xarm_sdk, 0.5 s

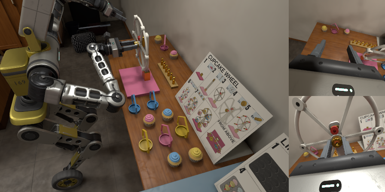R 486 -12 257, 100 -2 1, -2 -100 -2, 33. L 484 255 301, 81 8 -58, 5 -100 -7, 70. Base. Camera 274 -897 768, 21 69 -70, 96 -29 0
right.set_servo_cartesian([485.7, -11.9, 256.8, -61.1, -88.6, -119.8])
right.set_gripper_position(254)
left.set_servo_cartesian([483.6, 255.3, 300.8, -173.1, -54.2, -3.0])
left.set_gripper_position(539)
base.move(0.0, 0.0, 0.0)

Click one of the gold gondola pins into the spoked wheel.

right.set_servo_cartesian([486.1, -11.4, 254.6, -89.5, -38.8, -91.4])
right.set_gripper_position(209)
left.set_servo_cartesian([484.2, 255.2, 300.4, -173.1, -54.2, -2.9])
